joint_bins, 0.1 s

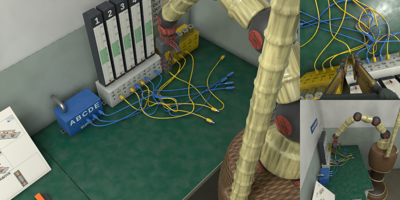R joints -8 43 27 70 0 36 -3, 722 94 112, 7 1 -100, -18 98 -1, 12. Torso joints 330. Base. Camera -370 520 1186, 64 -19 -74, -35 -93 -6

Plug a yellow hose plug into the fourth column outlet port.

125 133 128 124 130 127 118 0 128 128 128 128
